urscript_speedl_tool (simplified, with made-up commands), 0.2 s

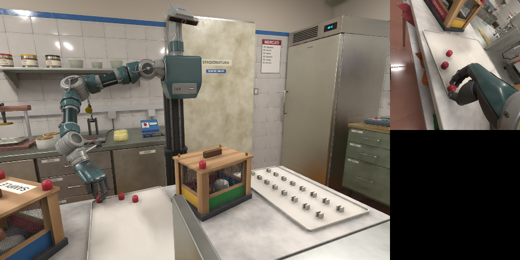R -363 378 691, -1 100 0, 90 0 -44, 14, tips 15 31 124, 24 60 126, 6 61 125, -10 40 63, -21 39 57. Base. Camera 406, 0 19 98, 100 2 0

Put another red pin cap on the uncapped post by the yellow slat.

speedl(in_tool([-0.004, 0.000, -0.076, 0.00, 0.00, 0.00]), a=5)
rq_move(254)
set_thumb([0.000, 0.000, 0.000])
set_index([-0.004, 0.000, -0.005])
set_middle([0.000, -0.005, 0.000])
set_ring([0.000, -0.002, -0.006])
set_little([-0.002, -0.005, -0.004])
set_base([0.000, 0.000, 0.00])
